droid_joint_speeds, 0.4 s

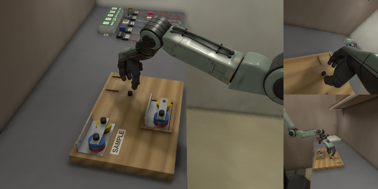R joints 28 20 79 -20 -68 34, 613 -338 100, -1 0 -100, 51 -86 -1, 42, tips 19 25 148, 31 86 150, 8 87 150, -13 49 80. Torso joints 791. Base. Camera 543 410 633, 3 -78 -62, -100 -6 3

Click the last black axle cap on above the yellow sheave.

[0.00, 0.01, -0.02, 0.00, 0.02, 0.00, 0.63, 0.000, 0.000, 0.000, 0.000, 0.000, 0.000, 0.000, 0.000, 0.000, 0.000, 0.000, 0.000, 0.000, 0.000, 0.000, 0.000]
